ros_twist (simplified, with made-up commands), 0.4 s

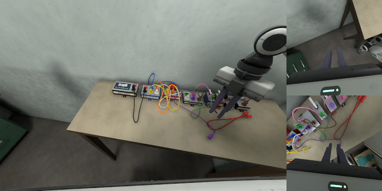R 352 -303 978, -17 8 -98, -83 -55 10, 21. L 424 548 1048, 15 -7 -99, -43 -90 0, 21. Base. Head -2 50. Camera 147 -3 1337, 65 -3 -76, -4 -100 0

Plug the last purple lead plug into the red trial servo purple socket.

right_twist: {linear: {x: -0.072, y: -0.016, z: -0.035}, angular: {x: 0.78, y: 0.68, z: -0.36}}
right_gripper: {position: 0.021}
left_twist: {linear: {x: 0.000, y: 0.000, z: 0.000}, angular: {x: 0.00, y: 0.00, z: 0.00}}
left_gripper: {position: 0.021}
cmd_vel: {linear: {x: 0.000, y: 0.000}, angular: {z: 0.000}}
head: {pan: 0.00, tilt: 0.00}
